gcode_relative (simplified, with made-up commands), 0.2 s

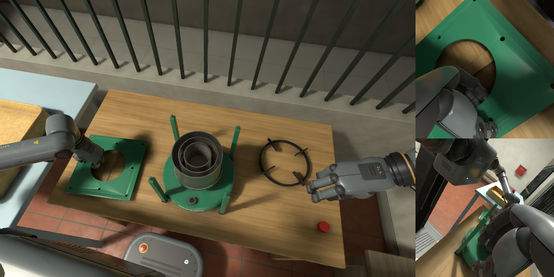R 377 -437 1024, -11 23 -97, -23 94 25, 26, tips 16 26 123, 25 68 124, 6 68 125, -13 40 67. L 376 321 748, -8 55 -83, -11 83 55, 26, tips 17 -26 123, 26 -69 124, 6 -68 124, -13 -40 67. Base. Camera 180 -206 1520, 48 12 -87, 27 -96 1

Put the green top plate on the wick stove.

T1 G91 G1 X0.0 Y0.0 Z0.0 A0.0 B0.0 C0.0 S25.8
T2 G91 G1 X-0.3 Y1.7 Z3.1 A0.8 B-0.3 C0.4 S25.9
